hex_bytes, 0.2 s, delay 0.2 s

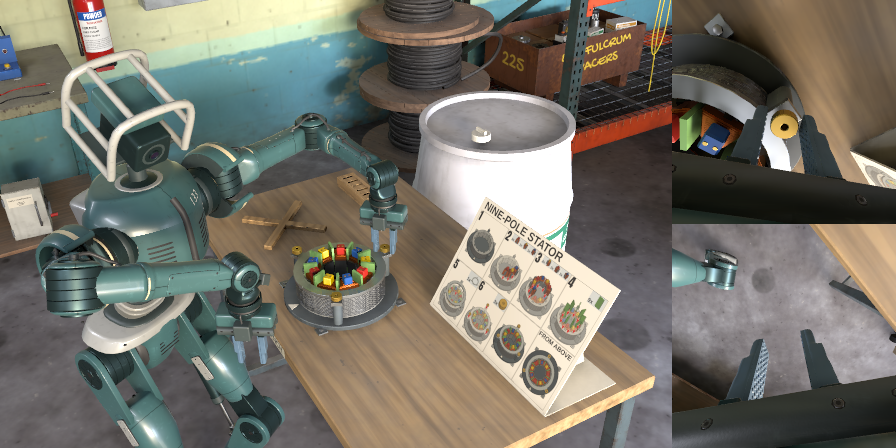R -217 982 1090, 1 100 1, 99 -1 -11, 34. L 71 1033 1535, 1 100 -1, 94 -1 -34, 33. Base. Camera 1130, -3 53 85, 100 5 0

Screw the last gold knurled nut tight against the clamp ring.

800800800800800800B0D8008018008117FC7E2FFF800800800
